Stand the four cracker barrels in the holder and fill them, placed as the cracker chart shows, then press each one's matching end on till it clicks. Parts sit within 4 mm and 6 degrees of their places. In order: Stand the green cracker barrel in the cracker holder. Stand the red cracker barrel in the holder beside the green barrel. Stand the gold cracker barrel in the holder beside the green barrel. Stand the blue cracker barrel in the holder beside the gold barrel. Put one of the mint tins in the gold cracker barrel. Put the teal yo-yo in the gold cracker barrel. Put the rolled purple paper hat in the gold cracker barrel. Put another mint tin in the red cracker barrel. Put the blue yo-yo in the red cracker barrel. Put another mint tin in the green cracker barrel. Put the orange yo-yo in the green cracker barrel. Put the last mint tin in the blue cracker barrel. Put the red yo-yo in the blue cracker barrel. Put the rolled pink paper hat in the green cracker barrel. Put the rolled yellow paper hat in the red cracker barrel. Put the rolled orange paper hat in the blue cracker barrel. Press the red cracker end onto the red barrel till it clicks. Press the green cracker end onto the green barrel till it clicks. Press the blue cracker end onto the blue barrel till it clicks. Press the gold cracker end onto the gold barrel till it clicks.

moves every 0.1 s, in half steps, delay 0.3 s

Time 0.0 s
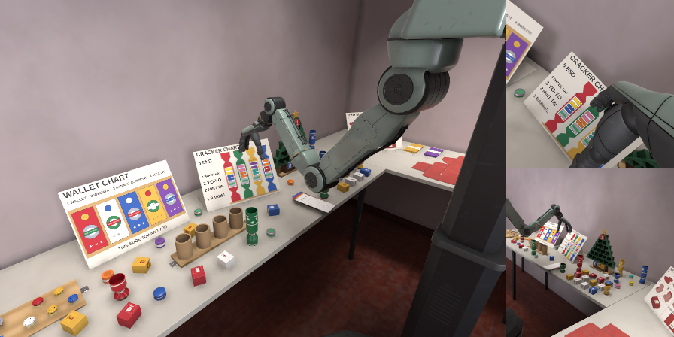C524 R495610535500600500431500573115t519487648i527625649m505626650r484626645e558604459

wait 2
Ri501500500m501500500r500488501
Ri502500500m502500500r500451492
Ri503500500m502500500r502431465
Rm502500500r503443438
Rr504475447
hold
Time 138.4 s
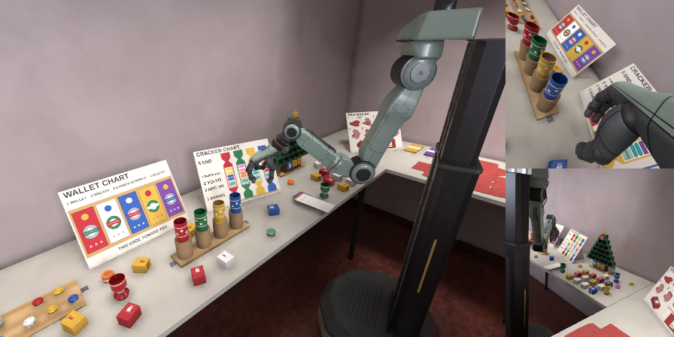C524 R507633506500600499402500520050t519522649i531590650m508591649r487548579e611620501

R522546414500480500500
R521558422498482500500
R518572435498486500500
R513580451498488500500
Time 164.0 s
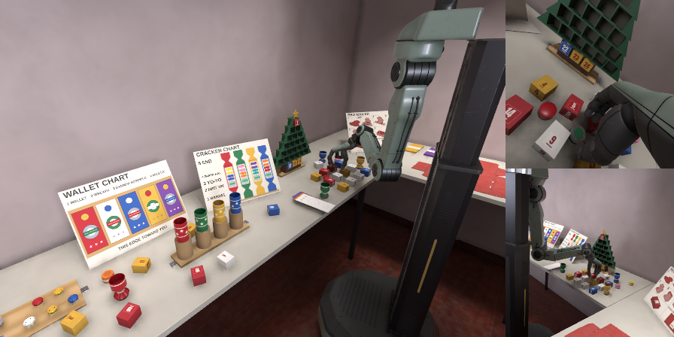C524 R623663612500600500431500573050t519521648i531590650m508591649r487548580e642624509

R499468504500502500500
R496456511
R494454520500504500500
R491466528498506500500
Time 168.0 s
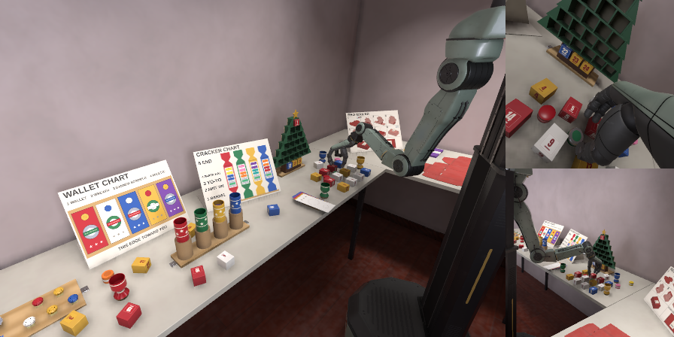C524 R622662613500600499431501573050t519521648i531590650m508591649r487548580e666619512

R500500498
R500500498
R500514500
R500528500
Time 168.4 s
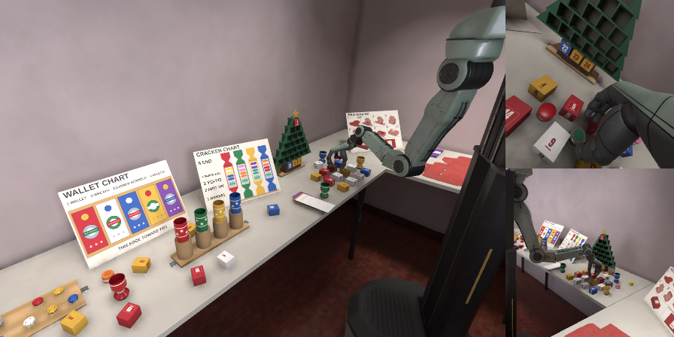C524 R622664613500600500431500573050t519521648i531590650m508591649r487548580e666619511

R500538498
R500538498
R500532500
R500522500
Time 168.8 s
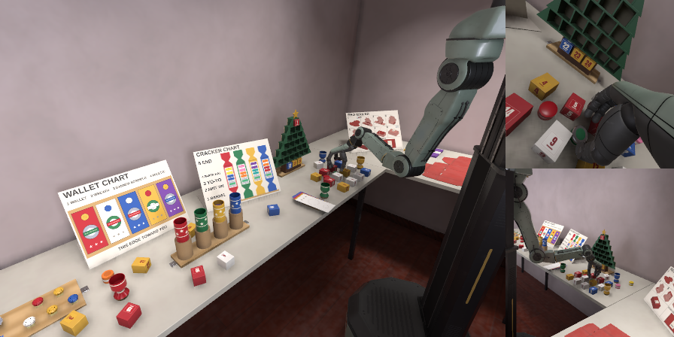C524 R622668613500600500431500573050t519521648i531590650m508591649r487548580e666619511

R500512500
hold
hold
hold
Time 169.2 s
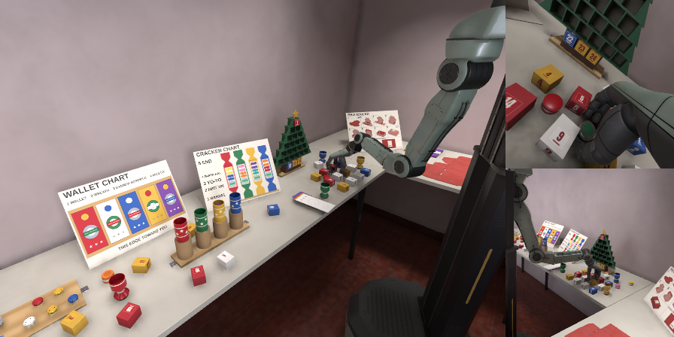C524 R622675613500600500431500573050t519521648i531590650m508591649r487548580e666619510

Rt500503500i500497500m500497500
Rt500505500i500495500m500496500
Ri500495500m500496500
Rt500504500i500495500m500496500
Rt500503500i500495500m500496500
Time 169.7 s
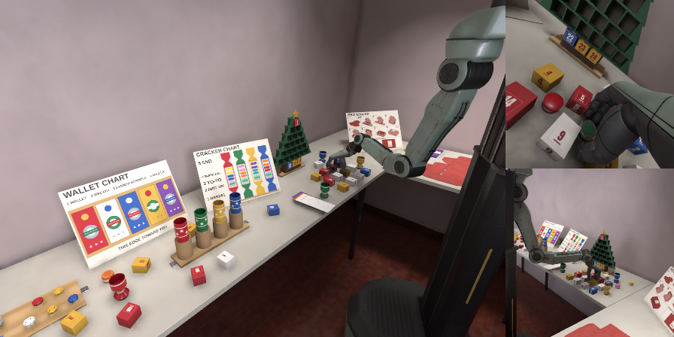C524 R622675613500600500431500573045t519524648i531588650m508588649r487548580e666619510

Rt500503500i500495500m500496500
Rt500504500i500495500m500496500
Rt500504500i500495500m500496500
Rt500499500i500499500m500496500
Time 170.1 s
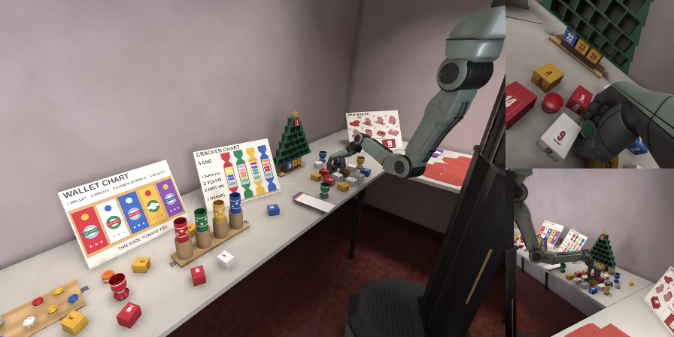C524 R622675613500600500431500573035t519528648i531582650m508583649r487548580e666619510

Rt500502500i500498500m501500500
Rt501506499i500497499m500500499r500500498
Rt501511498i499495499m500498499r500500496
R500488498m500496499
R500464498i499494498r500500496
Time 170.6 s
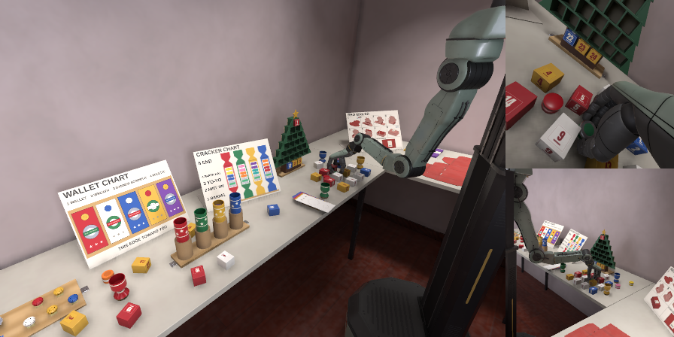C524 R622675613500600500432500573033t519528649i531580650m508581650r487548580e666619510

R498436498t501508498i500495498m500497499r500500497
R493414495t501509498i500494499m500497499r500500497
R483404487500498498500i499495499r500501497
R468406474500494498500r500501497
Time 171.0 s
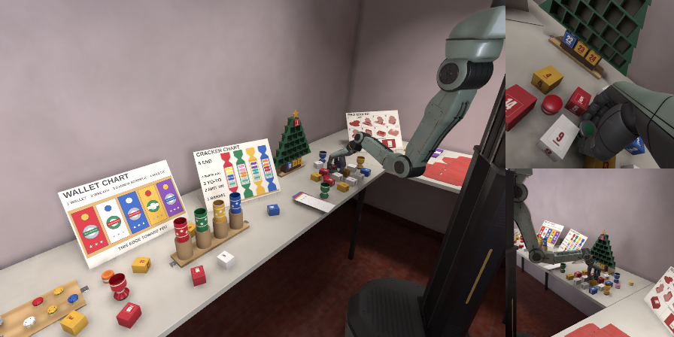C524 R622669612500600500432500573031t520530648i531580650m508581649r487548574e666619510

R453416458500494500500r500501497
R441428449498494500500
R433440440498492500500r500501498
R428448437498490500500
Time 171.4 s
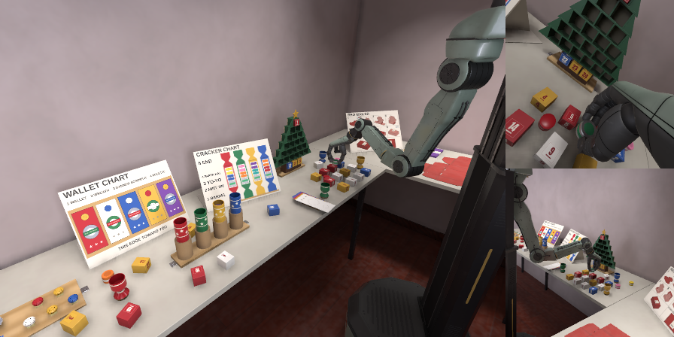C524 R617649608500600501430499571031t520530648i531580650m508581649r487549571e664619511

R426458433498490498500
R423464432498490500500r500501499
R421470430498490500500
R421474430498490500500
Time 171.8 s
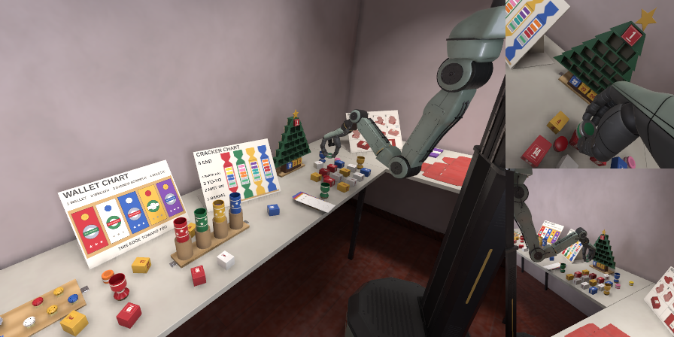C524 R602636595500600501426500567031t520530648i531580650m508581649r487550568e659619509

R421478430498490500500
R423480430500490500500
R421482430500490502500
R420484428498490502500
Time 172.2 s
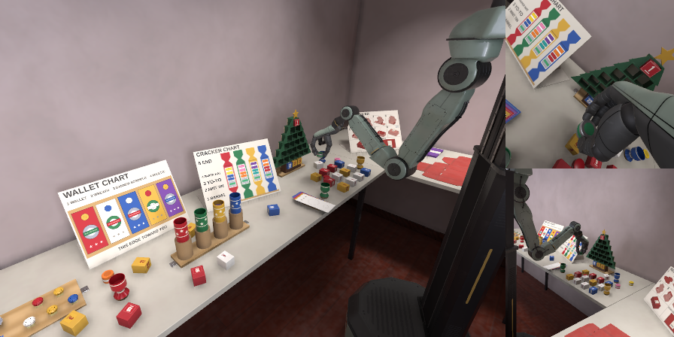C524 R584630580501600500421500561031t520530648i531580650m508581649r487551567e653619506

R420488428498490500500
R420490428498488500500
R420490428500488502500
R420492428500490502500
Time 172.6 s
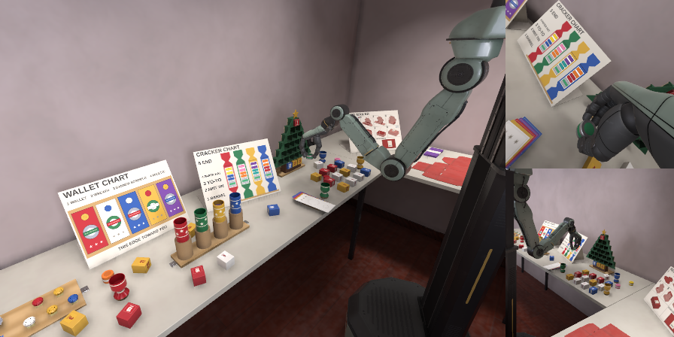C524 R566626564501600500417500555031t520530648i531580650m508581649r487551567e645617504

R420494428498490500500
R420494428498490500500
R420496428500490502500
R420496428500490502500
